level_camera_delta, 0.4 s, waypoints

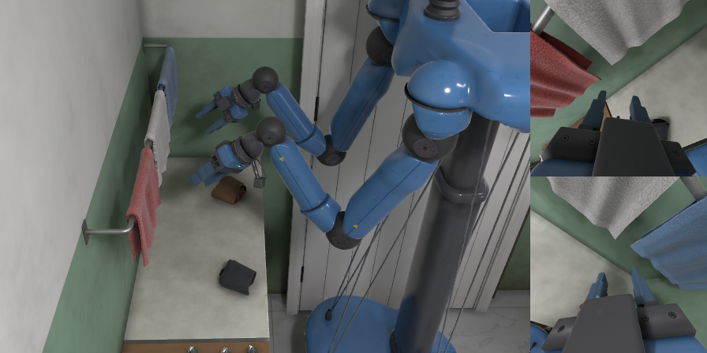R -157 892 1393, -77 64 0, -48 -58 65, 44. L -142 886 1117, -76 64 -2, 47 59 66, 44. Base. Camera 2014, 1 62 79, 100 -2 0

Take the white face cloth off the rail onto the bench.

R463439471536479528500 L459442523463518526500 B500500500
